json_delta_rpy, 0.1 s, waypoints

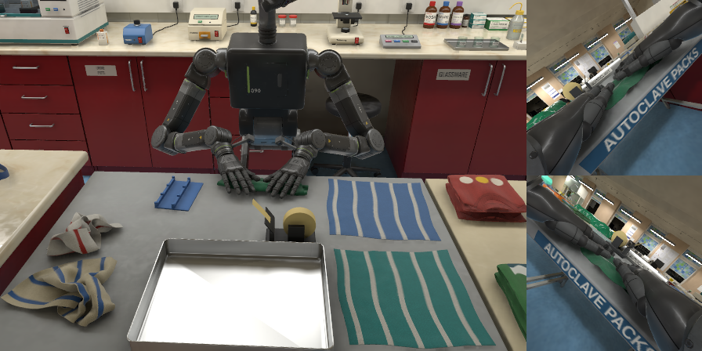R 533 -53 758, 41 23 -88, 81 35 47, 29, tips 57 104 74, 26 141 100, 4 153 102, -18 145 97, -39 119 90. L 533 68 754, 42 -22 -88, -82 34 -47, 29, tips 56 -104 74, 27 -143 97, 5 -153 102, -17 -142 102, -40 -121 88. Base. Camera 1700 85 1520, -86 -5 -51, -6 100 0

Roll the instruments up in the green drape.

{"right": {"position": {"x": 3.0, "y": 0.4, "z": -2.5}, "rotation": {"roll": 0.0, "pitch": -1.8, "yaw": 0.0}, "grip": 0.31, "thumb": {"thumb_x": -1.1, "thumb_y": 0.1, "thumb_z": 0.4}, "index": {"index_x": 0.9, "index_y": 2.5, "index_z": -3.2}, "middle": {"middle_x": -0.1, "middle_y": 0.0, "middle_z": 0.0}, "ring": {"ring_x": -0.1, "ring_y": 0.0, "ring_z": 0.0}, "little": {"little_x": -0.1, "little_y": 1.5, "little_z": -2.5}}, "left": {"position": {"x": 1.0, "y": 0.3, "z": -2.0}, "rotation": {"roll": 0.4, "pitch": -1.5, "yaw": 0.0}, "thumb": {"thumb_x": -0.4, "thumb_y": 0.7, "thumb_z": 0.8}, "index": {"index_x": 0.1, "index_y": 0.0, "index_z": 0.0}, "middle": {"middle_x": 0.1, "middle_y": 0.0, "middle_z": 0.0}, "ring": {"ring_x": -0.7, "ring_y": -3.1, "ring_z": -4.1}, "little": {"little_x": -0.4, "little_y": -1.2, "little_z": -2.4}}, "base": {"forward": 0.6, "left": 0.0, "turn_left": 0.0}}
